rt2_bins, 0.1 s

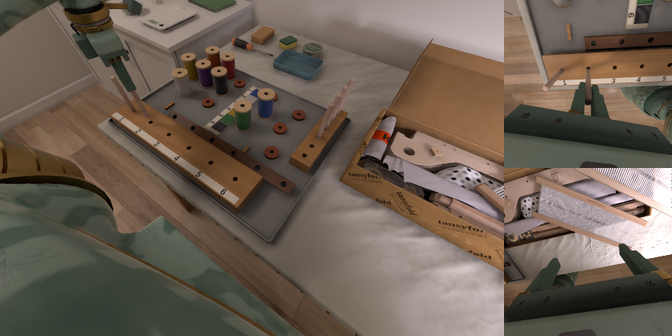R 537 -430 323, 0 0 -100, 0 -100 0, 110. L 364 537 169, -1 1 -100, -28 -96 -1, 11. Base. Head 36 57. Camera 195 42 463, 44 32 -84, 59 -80 0

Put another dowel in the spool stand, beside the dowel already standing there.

0 128 128 128 128 128 128 0 127 128 125 128 128 128 255 128 128 128 128 128
